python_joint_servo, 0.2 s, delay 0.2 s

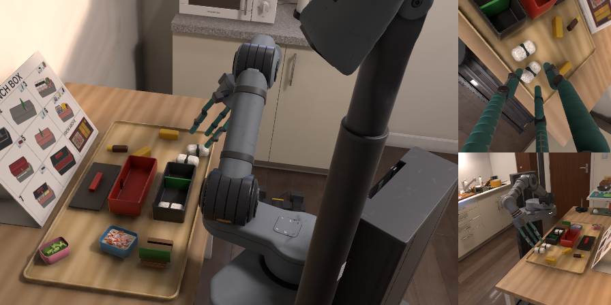R joints -18 78 43 75 6 87 -51, 541 -230 899, 37 36 -86, 62 59 51, 54. Torso joints 667. Base. Camera -215 601 1672, 50 -63 -59, -75 -66 7
arm.servo_j([-0.315, 1.360, 0.749, 1.311, 0.109, 1.512, -0.891])
arm.gripper.move(0.054)
torso.move(0.667)
base.move(0.000, 0.000, 0.000)

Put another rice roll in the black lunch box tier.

arm.servo_j([-0.365, 1.397, 0.793, 1.290, 0.127, 1.482, -0.885])
arm.gripper.move(0.057)
